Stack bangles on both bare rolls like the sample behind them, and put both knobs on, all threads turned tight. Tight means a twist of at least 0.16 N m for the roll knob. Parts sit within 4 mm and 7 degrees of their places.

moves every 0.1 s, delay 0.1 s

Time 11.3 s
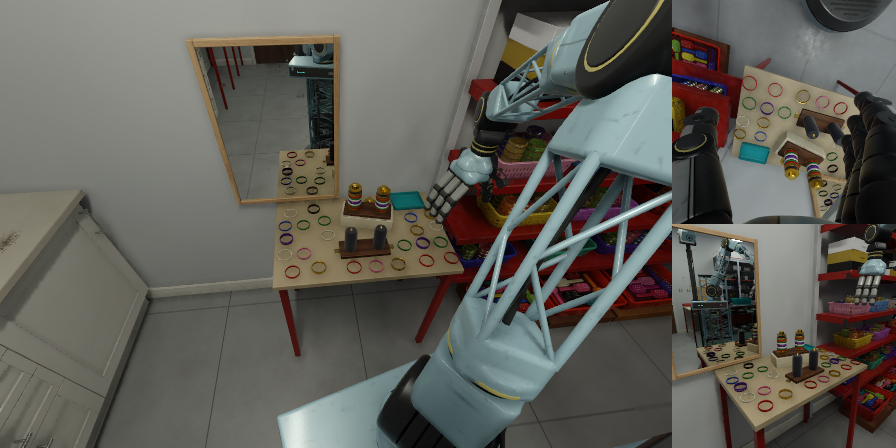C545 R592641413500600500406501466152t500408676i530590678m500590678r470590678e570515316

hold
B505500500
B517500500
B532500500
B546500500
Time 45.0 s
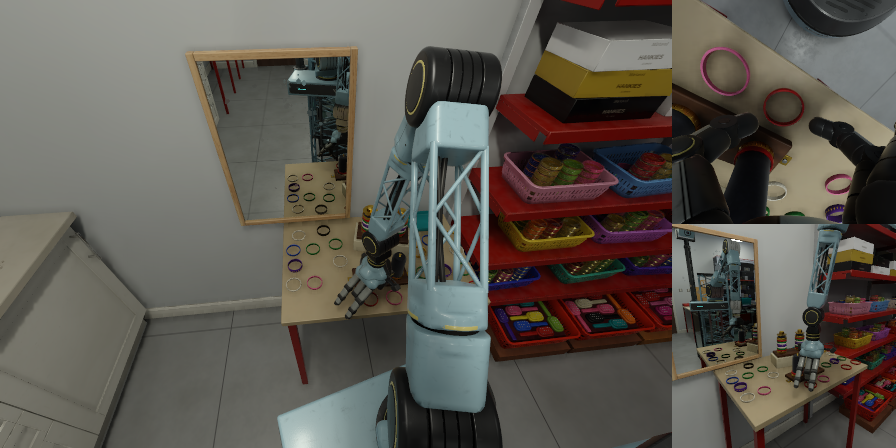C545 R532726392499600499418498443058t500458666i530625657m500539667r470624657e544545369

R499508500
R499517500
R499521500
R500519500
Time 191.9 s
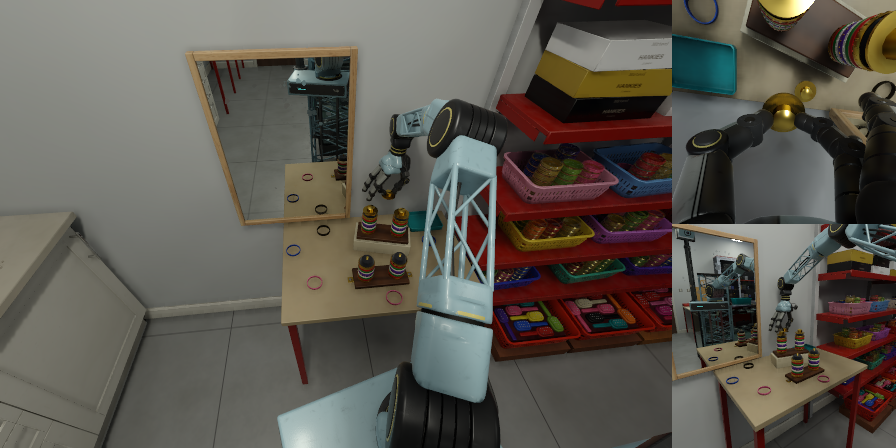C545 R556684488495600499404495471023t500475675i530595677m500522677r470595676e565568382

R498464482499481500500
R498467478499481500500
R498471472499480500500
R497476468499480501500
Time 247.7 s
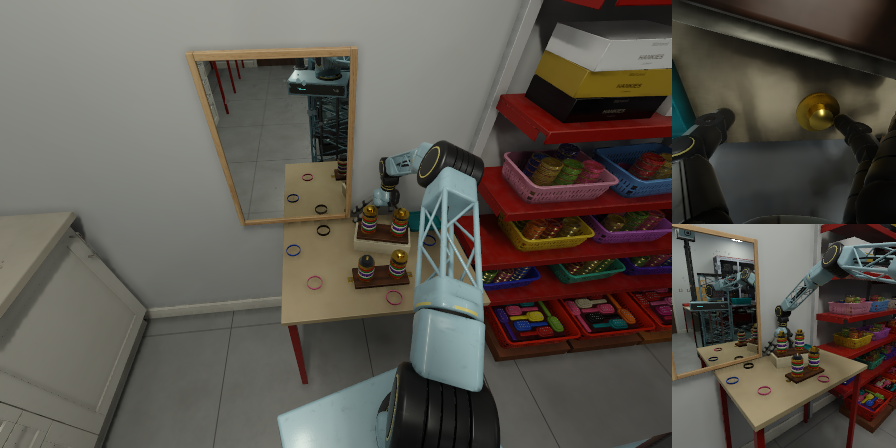C545 R553731492497600502400497497123t500428676i530625657m500575678r470625656e566601395

Rt500501500m500497500r500499501
Rt500507501i500497502m500485502r500495504
Rt500499500i500499500m500499500r500499500
Rt500501499i500501499m500499499r500501499
Rt500499499m500504499
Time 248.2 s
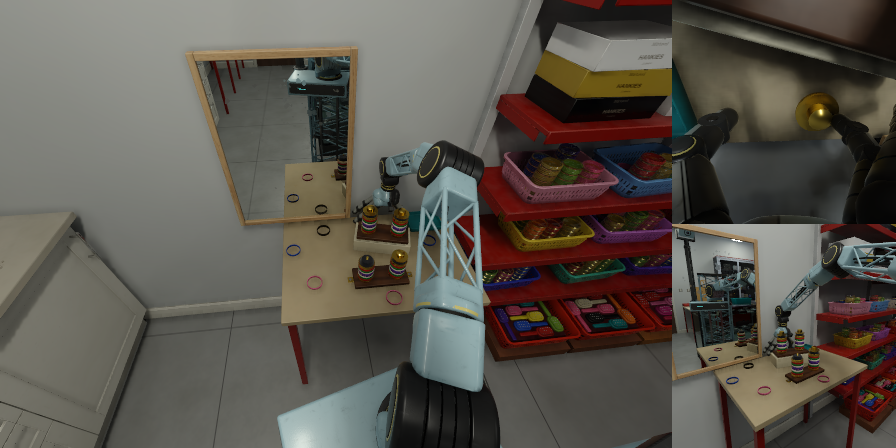C545 R553731492497600502400497497115t500432677i530623658m500570679r470622659e567601395

Rt500501499m500502499
Rt500504501i500498502m500490501r500498502
Rt500499500i500499500m500499500r500500501
Rt500499500m500498500
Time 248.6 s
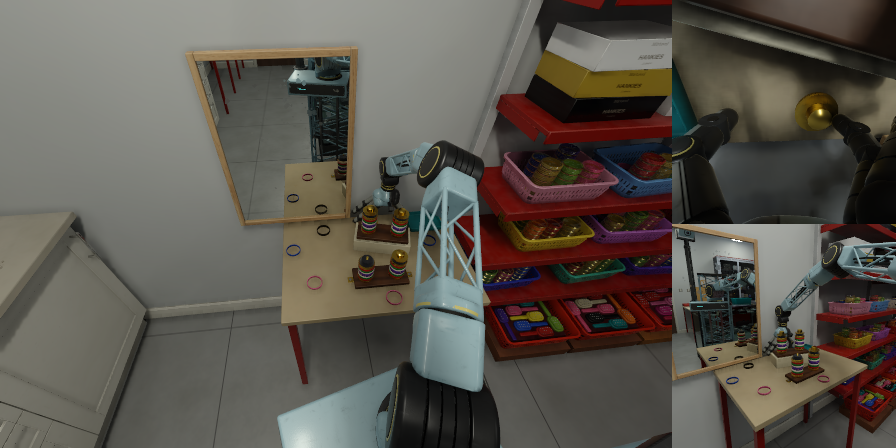C545 R553731492497600502400497497111t500433676i530624658m500567679r470624657e567601395

Rt500501500i500501500m500495500r500499500
Rt500510501i500497503m500483501r500496503
Rt500499500i500501500m500501500r500501499
Rt500498499m500503499r500503497
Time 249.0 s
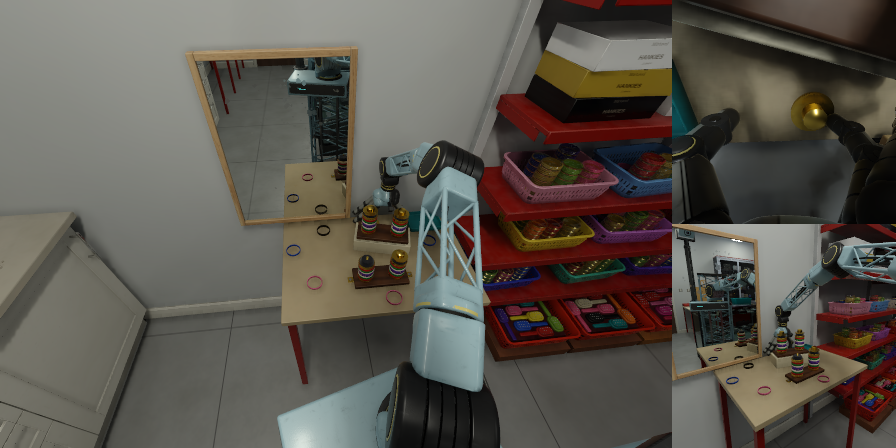C545 R553731492497600502400497497100t500436676i530623658m500560679r470619662e567601394

Rt500496499r500503497
Rr500505496
Rr500505496
Rr500505496
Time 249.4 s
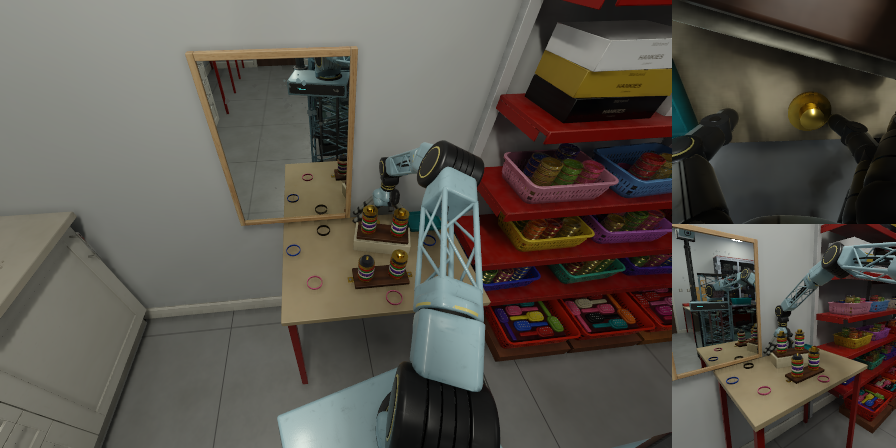C545 R553731492497600502400497497109t500433676i530625657m500566678r470619662e567601395

Rt500499500r500504496
hold
R500500499r500502498
R500500497t500501500m500498500
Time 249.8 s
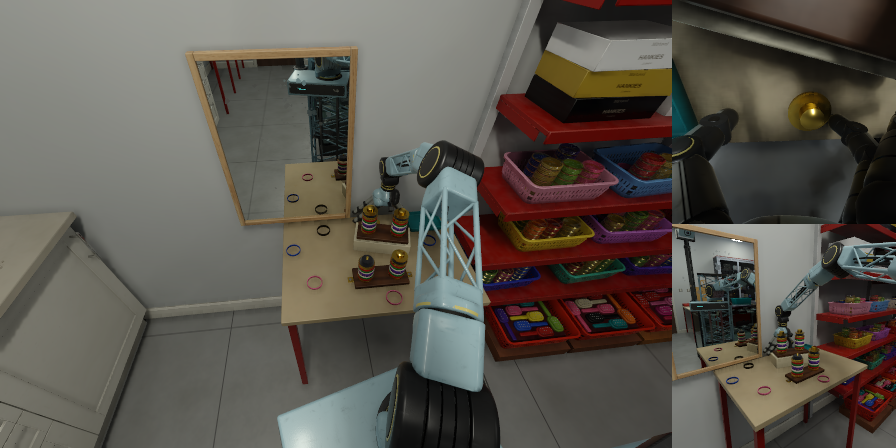C545 R553731492497600502400497497110t500433676i530625657m500566678r470621660e567601395

Rt500505500m500495500
Rt500508500m500492500
Rt500511500m500490500
Rt500509500m500489500
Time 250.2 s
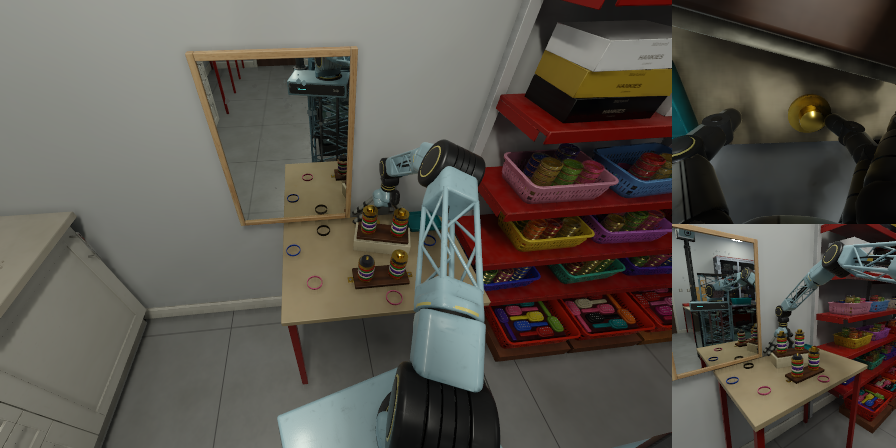C545 R553731492497600502400497497096t500439676i530625657m500559678r470622660e567600394

Rt500507500m500495500
Rt500505500m500502500
Rt500506500
Rt500507500
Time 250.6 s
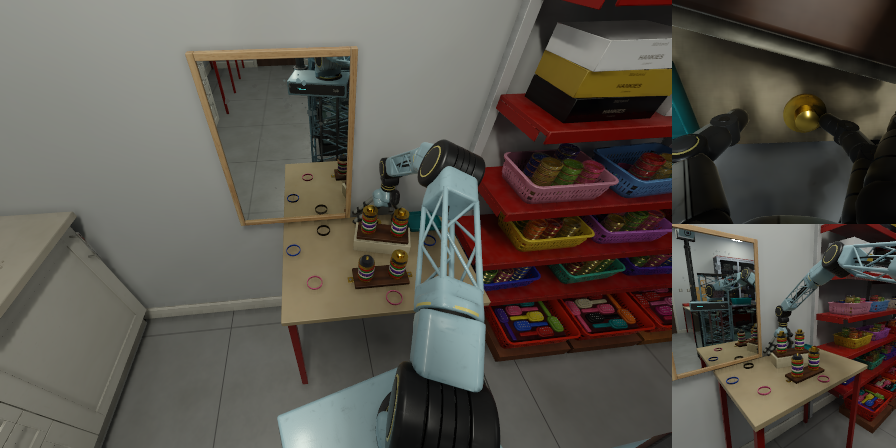C545 R553731492497600502400497497087t500446676i530625657m500556678r470622660e567600394

Rt500509500
Rt500510500
Rt500502500m500498500
Rt500504500i500498501m500488500r500501499
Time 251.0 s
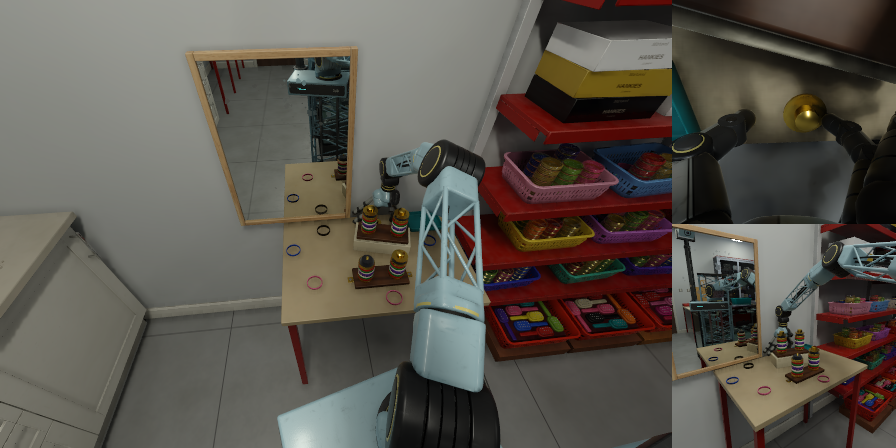C545 R553731492497600502400497497079t500455676i530625657m500557678r470622659e567600394

Rt500502500i500499500m500497500r500503497
Rt500505500i500501499m500496500
Rt500505500m500502500
Rt500501500m500498500
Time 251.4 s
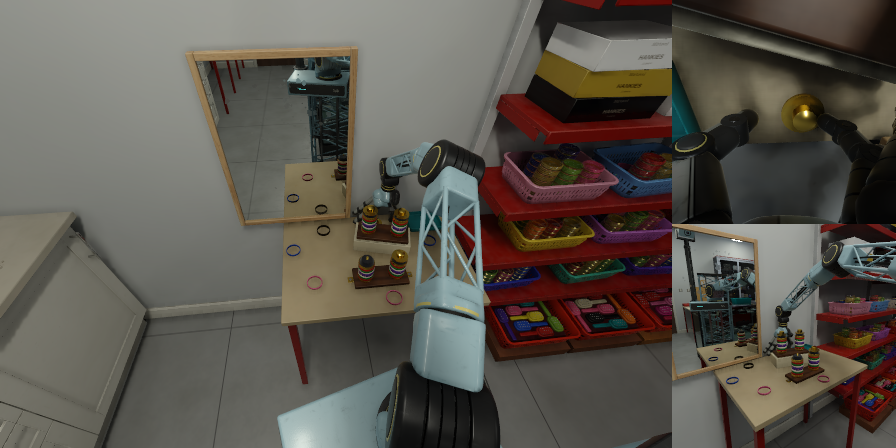C545 R553731492497600502400497497071t500457676i530625657m500551678r470621660e567600394

Rt500507499i500496504m500486499r500501499
Rt500502500i500499501m500497500r500503497
Rt500503500m500497500
Rt500509498i500498501m500488498r500501499
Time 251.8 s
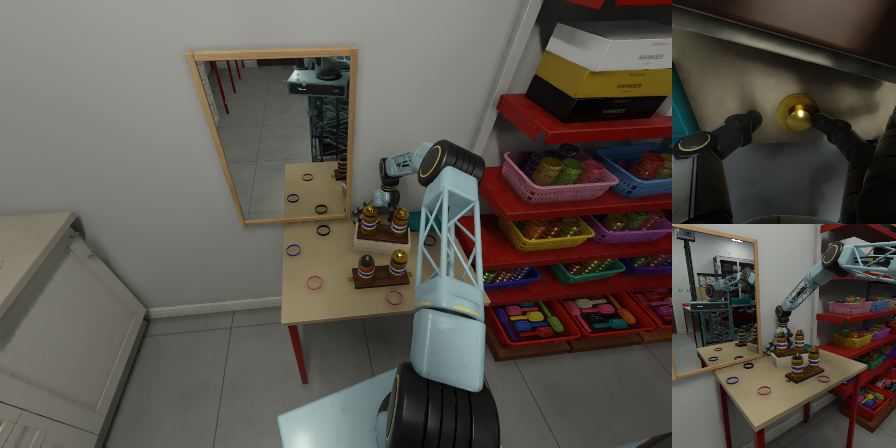C545 R553731492497600502400497497060t500462676i530623658m500545678r470620661e567600394

Rt500516496i500495504m500476495r500498502
Rt500519495i500492506m500474494r500494505
Rt500493502i500503497m500502502r500502498
Rr500505495
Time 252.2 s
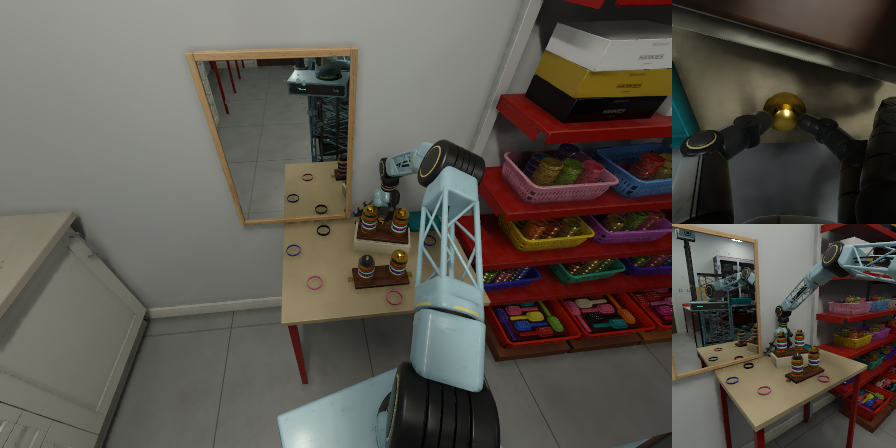C545 R553731492497600502400497497026t500475672i530613667m500525674r470617664e567600394

Rt500484504i500510492m500514505r500505496
Rt500493501m500505501r500504497
Ri500505495m500501500
Ri500505496r500505495
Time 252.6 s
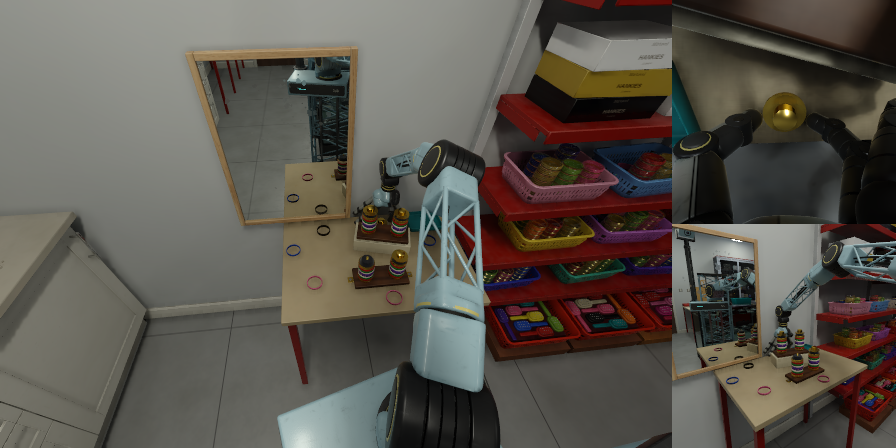C545 R553731492497600502400497497053t500461676i530619662m500538678r470620661e567600394

Ri500505496
Ri500507494
hold
hold
